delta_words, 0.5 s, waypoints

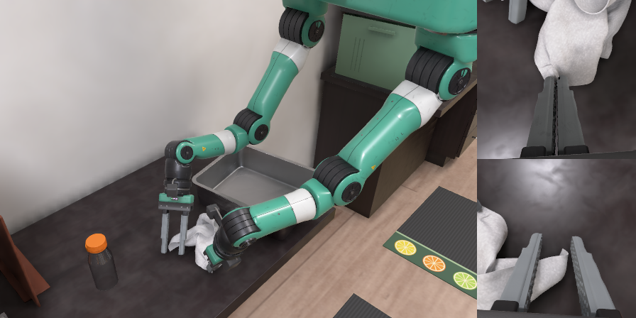R -162 765 720, -7 81 -58, -99 1 12, 33. L -59 768 666, -27 89 37, 81 1 58, 2. Base. Camera 1524, 0 56 83, 100 0 0

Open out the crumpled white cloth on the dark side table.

R right 1 away 1 tipaway 0 close 8 L right 1 down 2 tipaway 0 open 3 B500500500
